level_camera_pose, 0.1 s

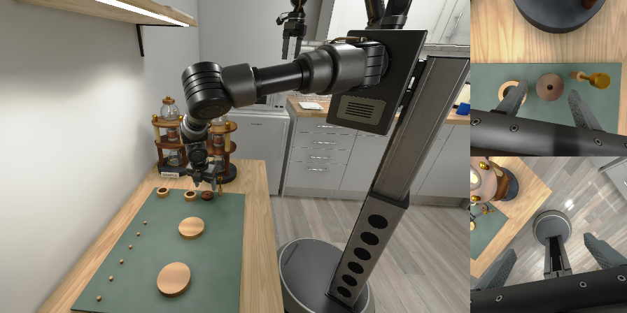R 241 35 995, 0 100 0, 61 0 79, 110. L -108 528 720, 9 96 28, 95 0 -30, 67. Base. Camera 1361, 2 47 88, 100 -3 0
R560509499500600500561500579110 L473632430509596528595500470067 B500500500

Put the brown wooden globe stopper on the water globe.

L474634430509596528595500470067
